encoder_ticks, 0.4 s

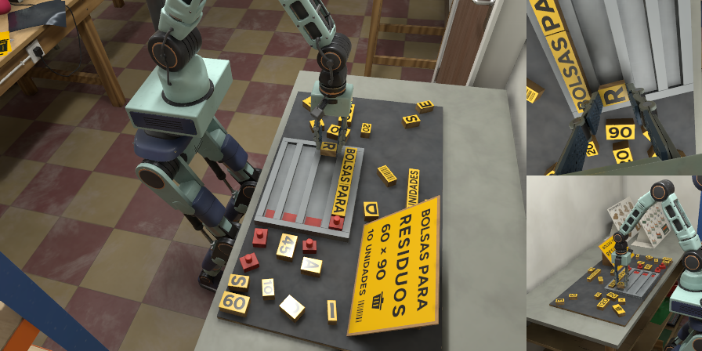R joints 7 27 2 119 -2 34 -94, 445 -33 74, 0 0 -100, -100 -1 0, 43. Torso joints 363. Base. Camera 558 -835 869, -24 61 -75, 96 28 -8
2125,2350,2076,3404,2030,2439,983,43,363,0,0,2048

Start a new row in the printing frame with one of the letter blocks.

2115,2357,2077,3402,2029,2434,996,34,363,0,0,2048
